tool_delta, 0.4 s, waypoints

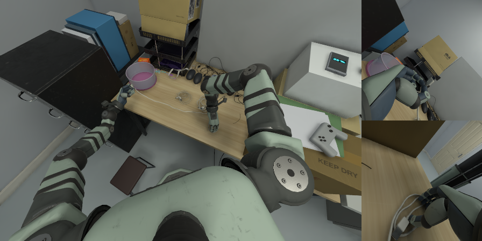R 205 677 329, 9 100 -1, 11 -1 -99, 40, tips 12 13 104, 17 66 105, 3 66 105, -11 66 102. L -249 488 467, 91 -28 29, 30 0 -95, 0, tips 14 -32 91, 16 -42 92, 5 -38 53, -8 -36 47. Camera 1440, 0 88 48, 100 0 0

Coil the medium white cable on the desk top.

R500502500494499572501t501500501i500500500m499501500r500501500 L475502497498501500500t503484490i503514490r500501501
